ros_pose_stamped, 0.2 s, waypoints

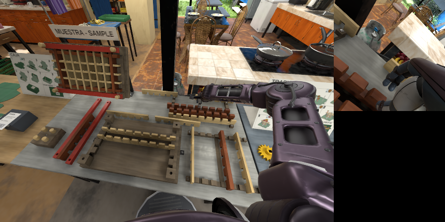R 606 -274 73, 0 0 -100, 96 -28 0, 25, tips 13 20 105, 20 58 106, 5 58 105, -9 33 56, -18 34 49. Base. Camera 128 -12 606, 64 -8 -76, -12 -99 0
pose: {position: {x: 0.6063, y: -0.2738, z: 0.0731}, orientation: {x: -0.798, y: -0.602, z: 0.000, w: 0.001}}
gripper: {position: 0.0253}
thumb: {thumb_x: 0.0129, thumb_y: 0.0203, thumb_z: 0.1049}
index: {index_x: 0.0202, index_y: 0.0584, index_z: 0.1057}
middle: {middle_x: 0.0054, middle_y: 0.0581, middle_z: 0.1055}
ring: {ring_x: -0.0086, ring_y: 0.0335, ring_z: 0.0557}
little: {little_x: -0.0183, little_y: 0.0336, little_z: 0.0492}
base: {forward: 0.0000, left: 0.0000, turn_left: 0.000}

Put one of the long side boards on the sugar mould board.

pose: {position: {x: 0.6063, y: -0.2738, z: 0.0696}, orientation: {x: -0.797, y: -0.604, z: 0.000, w: 0.001}}
gripper: {position: 0.0254}
thumb: {thumb_x: 0.0126, thumb_y: 0.0201, thumb_z: 0.1048}
index: {index_x: 0.0203, index_y: 0.0590, index_z: 0.1057}
middle: {middle_x: 0.0054, middle_y: 0.0587, middle_z: 0.1055}
ring: {ring_x: -0.0086, ring_y: 0.0334, ring_z: 0.0557}
little: {little_x: -0.0177, little_y: 0.0336, little_z: 0.0485}
base: {forward: -0.0001, left: 0.0002, turn_left: 0.000}
